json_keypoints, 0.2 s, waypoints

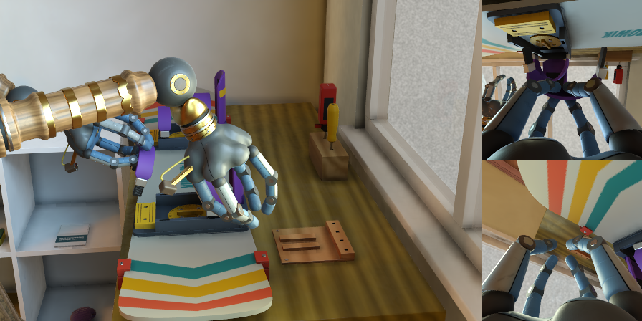R 587 -213 188, 47 2 -88, 21 97 14, 32, tips 0 -26 179, 26 0 179, 0 26 179, -26 0 179. L 382 127 187, 92 -18 -35, -11 73 -67, 15, tips 0 17 178, 16 0 178, -1 -18 177, -17 0 178. Base. Camera 458 -1315 743, 9 92 -38, 99 -10 -1
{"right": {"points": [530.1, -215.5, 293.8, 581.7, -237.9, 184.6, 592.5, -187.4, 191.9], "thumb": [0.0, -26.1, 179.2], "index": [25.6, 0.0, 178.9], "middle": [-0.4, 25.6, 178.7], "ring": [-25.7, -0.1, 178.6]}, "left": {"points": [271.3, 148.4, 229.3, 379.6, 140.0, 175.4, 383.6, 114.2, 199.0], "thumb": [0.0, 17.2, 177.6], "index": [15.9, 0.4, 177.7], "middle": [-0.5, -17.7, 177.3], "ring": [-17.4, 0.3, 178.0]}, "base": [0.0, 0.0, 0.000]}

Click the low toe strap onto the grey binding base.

{"right": {"points": [530.2, -215.6, 293.8, 581.6, -238.0, 184.5, 592.5, -187.5, 191.8], "thumb": [0.0, -26.2, 179.2], "index": [25.7, -0.8, 178.6], "middle": [0.3, 25.8, 179.1], "ring": [-25.6, -0.2, 177.8]}, "left": {"points": [278.0, 122.0, 211.7, 392.7, 104.0, 179.7, 392.6, 89.5, 193.5], "thumb": [-1.0, 8.2, 172.6], "index": [4.9, -3.2, 171.6], "middle": [1.4, -6.6, 171.2], "ring": [-3.4, 3.5, 170.0]}, "base": [-0.2, -0.2, 0.000]}
